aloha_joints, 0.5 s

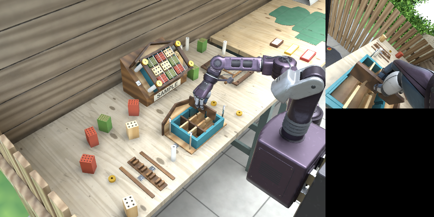R joints 85 55 -91 87 121 -66 -66, 493 -188 131, 0 0 -100, 0 100 0, 2, tips 11 32 104, 19 46 106, 3 47 105, -8 34 51, -17 32 45. Torso joints 665. Base. Camera -119 680 1076, 52 -52 -67, -71 -70 0
[1.480, 0.959, -1.596, 1.523, 2.109, -1.155, -1.155, 0.02, 0.011, 0.032, 0.104, 0.019, 0.046, 0.106, 0.003, 0.047, 0.105, -0.008, 0.034, 0.051, -0.017, 0.032, 0.045, 0.665, 0.000, 0.000, 0.000]

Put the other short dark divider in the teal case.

[1.443, 0.978, -1.593, 1.549, 2.095, -1.093, -1.176, 0.00, 0.017, 0.064, 0.087, 0.016, 0.028, 0.097, 0.005, 0.033, 0.097, -0.008, 0.034, 0.051, -0.016, 0.032, 0.045, 0.665, 0.000, 0.000, 0.000]
